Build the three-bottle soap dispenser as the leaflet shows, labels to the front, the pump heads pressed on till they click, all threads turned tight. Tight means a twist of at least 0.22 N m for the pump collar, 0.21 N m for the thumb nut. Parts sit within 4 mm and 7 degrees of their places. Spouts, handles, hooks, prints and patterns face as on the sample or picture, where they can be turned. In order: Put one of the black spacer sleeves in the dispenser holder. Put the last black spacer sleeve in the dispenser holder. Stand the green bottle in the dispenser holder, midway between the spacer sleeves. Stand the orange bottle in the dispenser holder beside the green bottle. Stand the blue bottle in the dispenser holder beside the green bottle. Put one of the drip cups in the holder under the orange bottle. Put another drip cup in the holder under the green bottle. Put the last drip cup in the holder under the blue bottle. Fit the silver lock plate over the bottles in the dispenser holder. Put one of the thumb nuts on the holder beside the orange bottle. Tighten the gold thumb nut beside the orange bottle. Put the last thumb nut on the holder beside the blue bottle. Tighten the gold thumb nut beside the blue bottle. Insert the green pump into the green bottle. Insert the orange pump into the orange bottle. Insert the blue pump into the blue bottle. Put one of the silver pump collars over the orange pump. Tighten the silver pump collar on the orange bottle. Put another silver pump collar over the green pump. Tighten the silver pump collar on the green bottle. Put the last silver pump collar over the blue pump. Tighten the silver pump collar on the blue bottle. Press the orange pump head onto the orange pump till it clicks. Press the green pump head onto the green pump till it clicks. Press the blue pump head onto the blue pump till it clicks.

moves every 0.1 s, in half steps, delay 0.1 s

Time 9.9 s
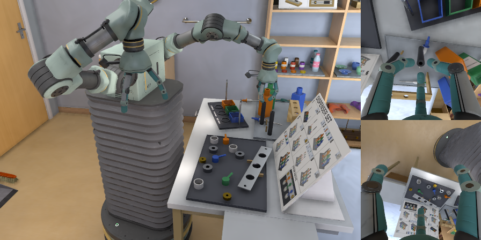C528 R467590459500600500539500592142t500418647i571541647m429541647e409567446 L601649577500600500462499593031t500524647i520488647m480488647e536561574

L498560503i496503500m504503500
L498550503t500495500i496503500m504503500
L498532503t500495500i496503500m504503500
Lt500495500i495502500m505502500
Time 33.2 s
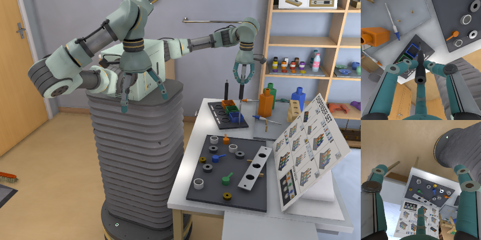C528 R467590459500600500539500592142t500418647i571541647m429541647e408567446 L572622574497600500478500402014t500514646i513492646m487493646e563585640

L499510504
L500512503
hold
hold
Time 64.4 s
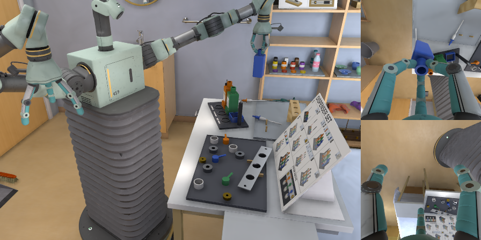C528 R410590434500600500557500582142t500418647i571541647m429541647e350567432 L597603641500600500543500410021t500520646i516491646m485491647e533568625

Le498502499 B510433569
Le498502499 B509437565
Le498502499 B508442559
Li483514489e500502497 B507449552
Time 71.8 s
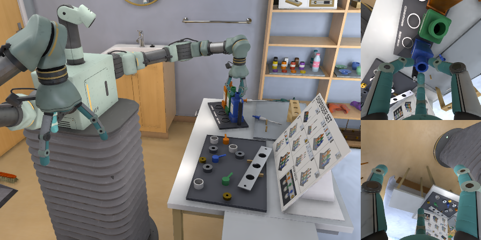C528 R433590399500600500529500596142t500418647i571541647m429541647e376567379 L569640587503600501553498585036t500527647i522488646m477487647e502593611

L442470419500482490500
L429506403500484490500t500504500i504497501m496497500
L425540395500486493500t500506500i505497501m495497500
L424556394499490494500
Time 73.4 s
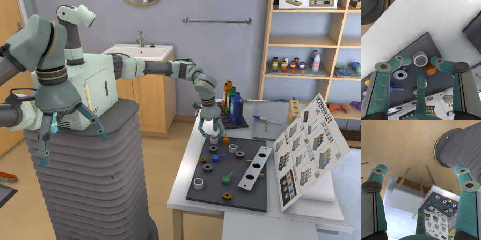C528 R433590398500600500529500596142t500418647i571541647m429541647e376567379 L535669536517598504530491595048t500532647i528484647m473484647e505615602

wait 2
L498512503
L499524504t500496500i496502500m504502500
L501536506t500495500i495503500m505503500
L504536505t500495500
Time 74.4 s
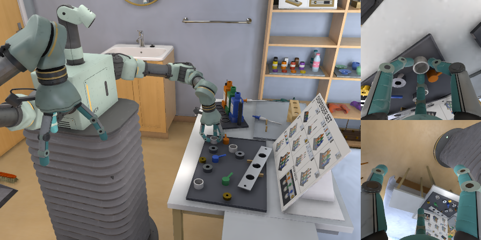C528 R433590398500600500529500596142t500418647i571541647m429541647e376567379 L536676537517599503530491595033t500525647i521488647m479488647e504620602

Lt500496498i495503497m505503497
Lt500492496i491505495m510506495
Lt500490497i488507495m512507495
Lt500491497i489506496
L499490504
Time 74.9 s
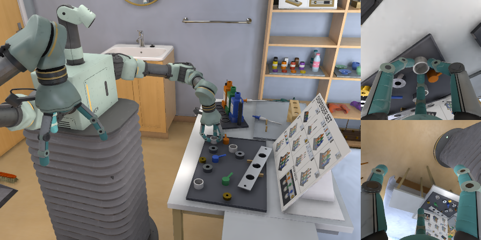C528 R433590398500600500529500596142t500418647i571541647m429541647e376567379 L536676537517599503530491595031t500524646i520488646m480488646e504620602

L500476507
L502462528501502498500m511507495
L509456563501504498500
L513460598501504498500
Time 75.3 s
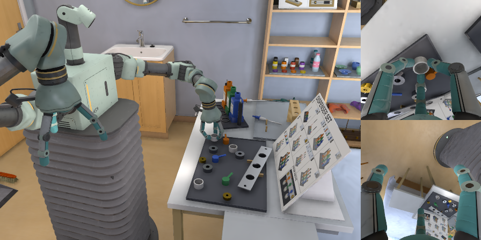C528 R433590398500600500529500596142t500418647i571541647m429541647e376567379 L536671540517598504531491595031t500524646i520488646m480488646e504617605

L519468622
L517478630500504500500
L519484632
L519490632501504498500
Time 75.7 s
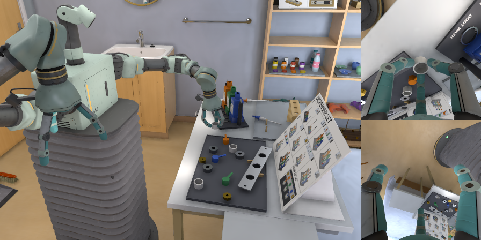C528 R433590399500600500529500596142t500418647i571541647m429541647e376567379 L540667561518598503533491594031t500524646i520488646m480488646e495612621

L519490632
L519492632
L520492633501502498500
L520494633501504498500
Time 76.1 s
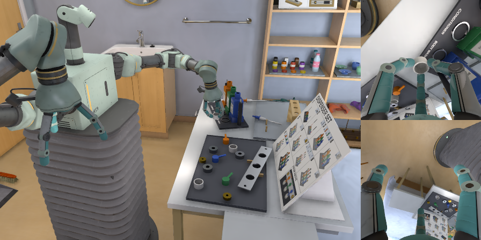C528 R433590399500600500529500596142t500418647i571541647m429541647e376567379 L543666583519598504534490593031t500524646i520488646m480488646e485609633

L520496633
L519498632
L519500632501502498500
L518504629501504498500
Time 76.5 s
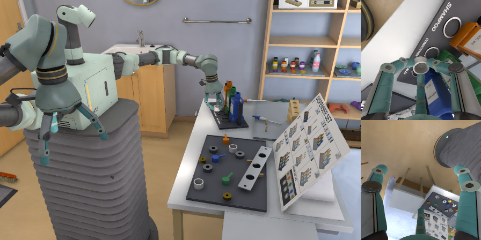C528 R433590399500600500529500596142t500418647i571541647m429541647e376567379 L547666605519598504536490593031t500524646i520488646m480488646e476607641

L518510626
L514518608500504497500
L510524579501504498500
L505522545
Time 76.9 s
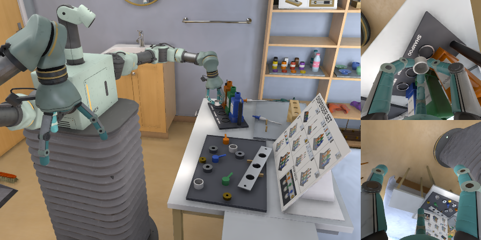C528 R433590399500600500529500596142t500418647i571541647m429541647e376567379 L549669624520598503538490592031t500524646i520488646m480488646e471606645

L500514520501502498500
hold
hold
L498496499
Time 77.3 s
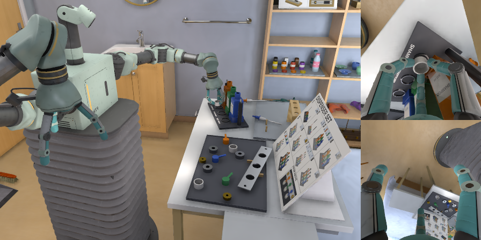C528 R433590399500600500529500596142t500418647i571541647m429541647e376567379 L550671627520598503539489591031t500524646i520488646m480488646e470606645

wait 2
L503500500
L506504499
L508506499500502500500
L506508499
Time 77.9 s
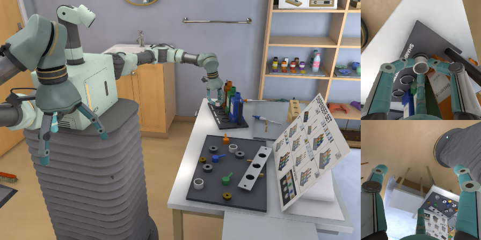C528 R433590399500600500529500596142t500418647i571541647m429541647e376567379 L551672627520598503539489591031t500524646i520488646m480488646e471607644

L503510500i490507495m510508495
L498512499
L498510499
L498506499
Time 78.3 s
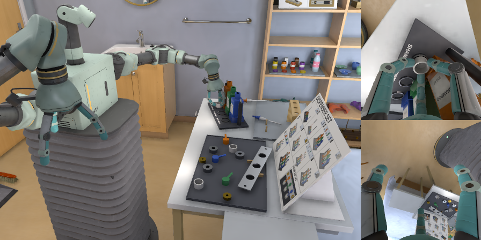C528 R433590399500600500529500596142t500418647i571541647m429541647e376567379 L551674627520598503540489591031t500524646i520489646m479489646e472608644

hold
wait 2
Lt500494498i494504497m507505497
L497496500500498500500t500499499i499501499m502501499
Lt500501500i501499500m499499500
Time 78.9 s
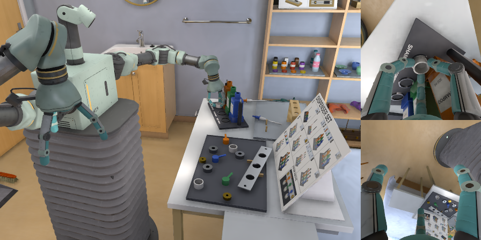C528 R433590399500600500529500596142t500418647i571541647m429541647e376567379 L551674627520598503540489591032t500525647i520488646m479489647e472608644

Lt500502500i502499500m498499500
Lt500503500i503498500m497499500
L498494499500498500500t500503500m497499500
L498478499500500500500m498499500
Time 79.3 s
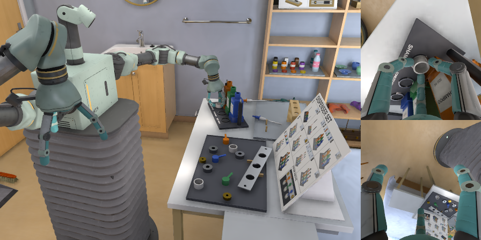C528 R433590399500600500529500596142t500418647i571541647m429541647e376567379 L551674627520598503539489592038t500528647i523487646m476487647e472608644

L497458493i502499500
L489434467500496500500m499499500
L481424434500490500500t500503500i504498500m497497500
L472434399499482502500
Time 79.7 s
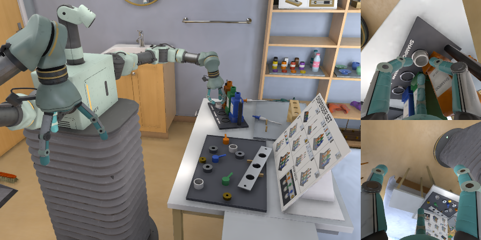C528 R433590399500600500529500596142t500418647i571541647m429541647e376567379 L550666622520598503537489592042t500529647i525486646m475486647e472606644

L467456375499478502500e534494477
L463482363499476502500
L465498360499476502500
L471508359499474502500
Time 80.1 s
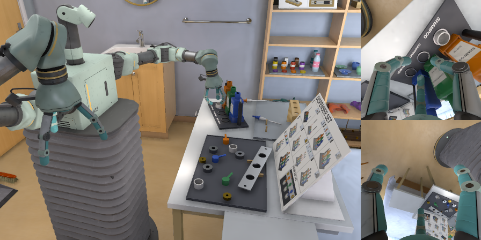C528 R433590399500600500529500596142t500418647i571541647m429541647e376567379 L545661601519598506524490596047t500532647i528484646m473484647e478606640

L478510356498472503500
L488510356499472502500
L496510354499472502500
L506512354499474502500
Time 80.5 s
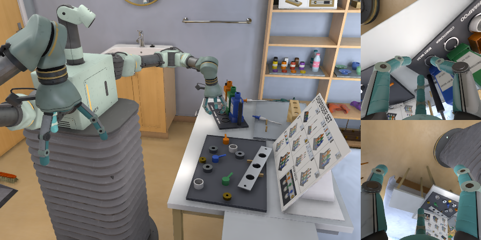C528 R433590399500600500529500596142t500418647i571541647m429541647e376567379 L543663576517598508509490599047t500532647i528484646m472484647e490610628

L510512355499474502500
L515512356499476502500e574510376
L519510356498478499500e567494376
L524510357498480499500e562486365
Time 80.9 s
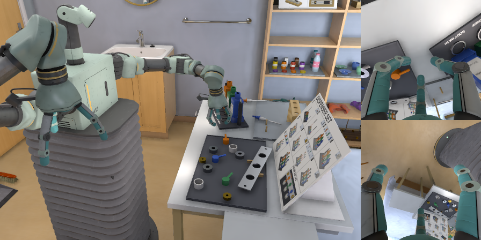C528 R433590398500600500529500596142t500418647i571541647m429541647e376567379 L545666552514598510494491599047t500532647i528484646m472484647e503612608

L527510359498480499500e554486359
L530510362500480500500e544484357
L531510367500482500500e533488354
L528508392498486499500
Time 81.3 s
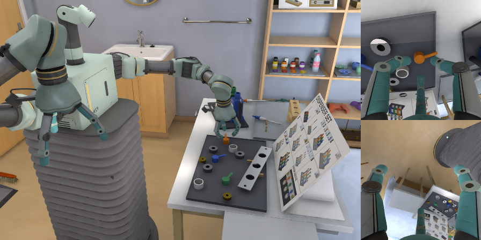C528 R433590398500600500529500596142t500418647i571541647m429541647e376567379 L551668528513598512483491598047t500532647i528484646m472484647e511609584

L521504419498490499500
L511500457
hold
hold
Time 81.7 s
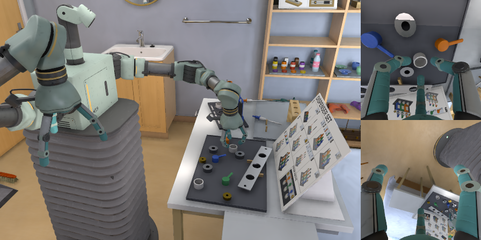C528 R433590398500600500529500596142t500418647i571541647m429541647e376567379 L553669517513598512478491597047t500532647i528484646m472484647e513609573

hold
hold
hold
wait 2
L499498504
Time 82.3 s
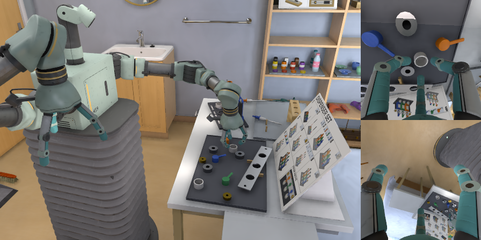C528 R433590398500600500529500596142t500418647i571541647m429541647e376567379 L554669517513598512478491597047t500532647i528484646m472484647e513609573

hold
hold
hold
L500512503
L502526504t500496500i497502500m504502500
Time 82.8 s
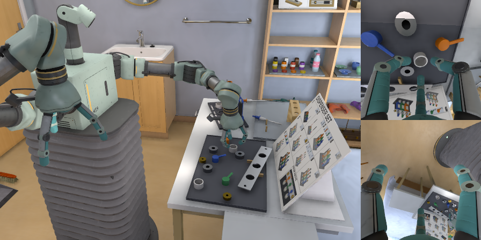C528 R433590398500600500529500596142t500418647i571541647m429541647e376567379 L554669517513598512478491597047t500532647i528484646m472484647e513609573

L503536507t500495500i496502500m505503500
L504536508t500495500
L503526507t500495500i496502500m505503500
Lt500495500i496502500m505503500
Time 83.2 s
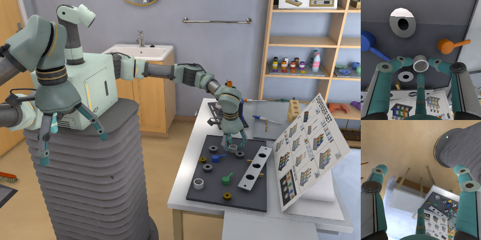C528 R433590398500600500529500596142t500418647i571541647m429541647e376567379 L555675518513598512478491597037t500526647i524486646m477487647e512613573

Lt500495500i496502500m505503500
Lt500499500i500500501m501501500
Lt500496498i496502498m505503497
Lt500493496i492505496m509505495
Lt500493497m508505496
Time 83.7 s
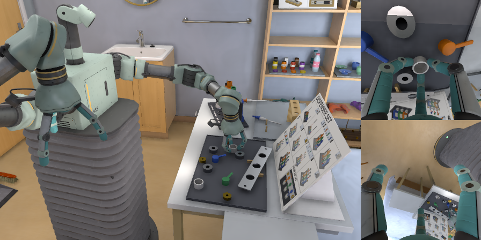C528 R433590398500600500529500596142t500418647i571541647m429541647e376567379 L555676518513598512478491597032t500524647i522487647m480488647e512614573

Lt500494498m507504497
L498488503
L498470503500504500500
L493448520500510500500
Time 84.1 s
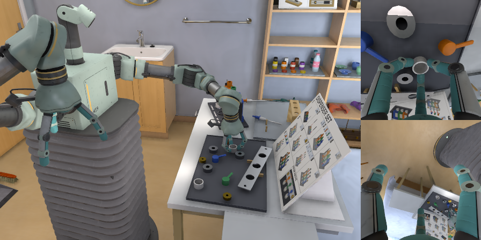C528 R433590398500600500529500596142t500418647i571541647m429541647e376567379 L555675518513598512478491597031t500523646i522488646m480489646e512613573

L482428546500520500500
L472428581500526500500
L459444609500526500500
L455468625500524500500
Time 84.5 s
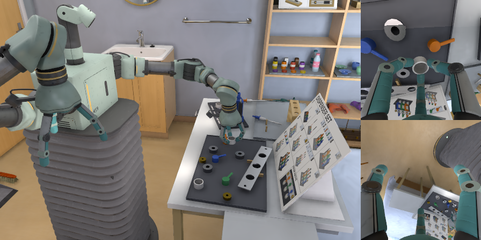C528 R433590398500600500529500596142t500418647i571541647m429541647e376567379 L552665526514598510489491599031t500523646i522488646m480489646e511606586

L454486632500522500500t500493498i492505497m508505497
L459496636500522500500
L467502636500522500500
L477504639500522500500t500493497
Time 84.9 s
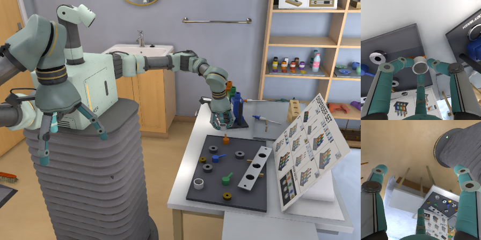C528 R433590398500600500529500596142t500418647i571541647m429541647e376567379 L545662548516598508503491600031t500523647i522487646m480489646e503604609

L489504639500524500500
L502504642502524501500
L512504641503524500500
L523504640503522500500
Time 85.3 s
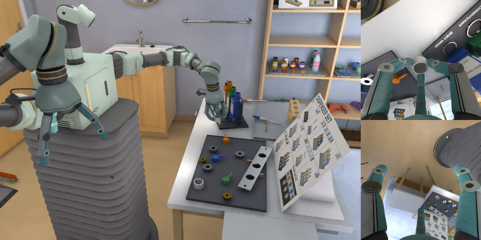C528 R433590399500600500529500596142t500418647i571541647m429541647e376567379 L543663571517598506516491598031t500523646i522487646m480489646e491604627

L533504637501520498500
L538510633501518498500
L537520630501520498500
L531528611501520498500
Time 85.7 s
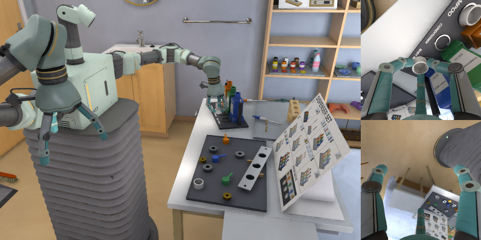C528 R433590399500600500529500596142t500418647i571541647m429541647e376567379 L549665594518598505528490596031t500523646i522487646m480489646e482603636

L521532577501520498500
L511528543501516498500
hold
L499506504501504498500
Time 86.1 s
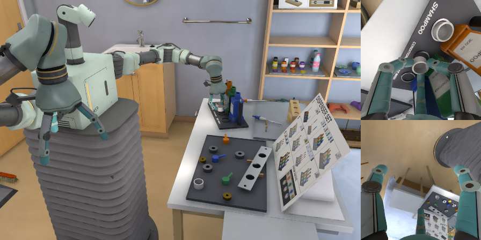C528 R433590399500600500529500596142t500418647i571541647m429541647e376567379 L552670607519598503538490592031t500523646i522487646m480489646e479605639

hold
hold
hold
hold
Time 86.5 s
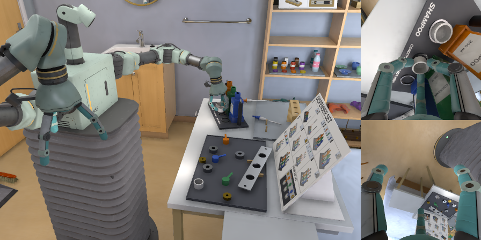C528 R433590399500600500529500596142t500418647i571541647m429541647e376567379 L552671607520598503539489591031t500523646i522487646m480489646e479605639

hold
L498496499
L498496496
Li491506496
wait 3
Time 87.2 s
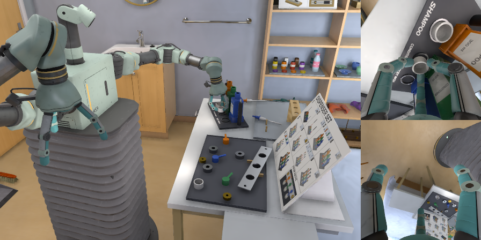C528 R433590399500600500529500596142t500418647i571541647m429541647e376567379 L552671607520598503539489591031t500523646i522487646m480489646e479605639

L500500500
L503502502m509504496
L506506502
L506508502t500492497i491507496m510505496
L504510501i490507496
L502510501
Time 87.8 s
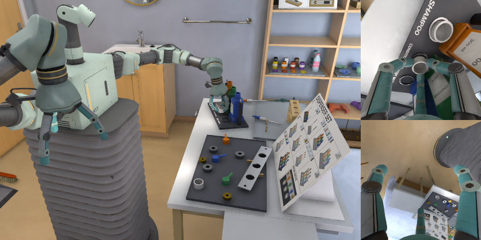C528 R433590399500600500529500596142t500418647i571541647m429541647e376567379 L554672607520598503539489591031t500523646i522488646m481488646e480606638

L499510502i489506495m509506496
L497508500
L497504500
hold
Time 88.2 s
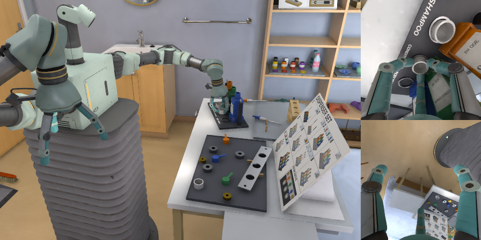C528 R433590399500600500529500596142t500418647i571541647m429541647e376567379 L554674607520598503539489591031t500523646i522488646m481488646e480606638

hold
Lt500493497i491506496m508505497
Lt500497499i496502499m503502499
Lt500501500i501500500m499500500
L497494500t500502500i502499500m499499500
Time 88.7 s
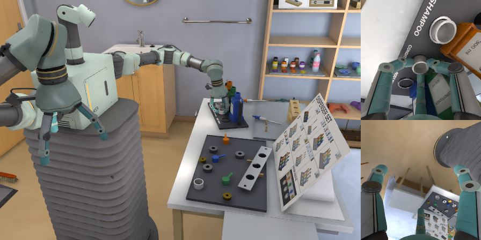C528 R433590399500600500529500596142t500418647i571541647m429541647e376567379 L554675607520598503539489591032t500524646i522488646m480488646e480606638

L497480500t500503500i503498500m498498500
L495464497500506500500t500503500m498498500
L484448471499516502500i502499500m497498500
L468444442500528503500t500504500i502499500m496498500
